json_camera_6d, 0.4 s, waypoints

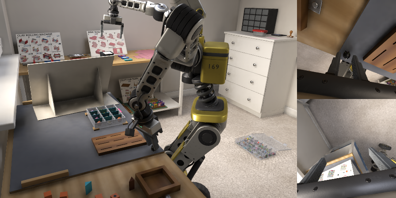R -237 -405 1590, -15 90 41, 97 5 23, 110. L 16 171 947, 23 81 54, -64 -29 71, 28. Base. Camera 551, 1 -93 -37
{"right": {"position": [-0.237, -0.405, 1.590], "rotation": [-0.189, -0.428, 0.884, 0.971, 0.055, 0.234], "gripper": 0.110}, "left": {"position": [0.016, 0.171, 0.947], "rotation": [-0.736, 0.507, -0.449, -0.636, -0.291, 0.714], "gripper": 0.028}, "base": [0.000, 0.000, 0.000]}

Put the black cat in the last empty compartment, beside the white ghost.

{"right": {"position": [-0.237, -0.405, 1.590], "rotation": [-0.189, -0.428, 0.884, 0.971, 0.055, 0.234], "gripper": 0.110}, "left": {"position": [0.016, 0.172, 0.946], "rotation": [-0.735, 0.507, -0.449, -0.637, -0.291, 0.714], "gripper": 0.010}, "base": [0.000, 0.000, 0.000]}
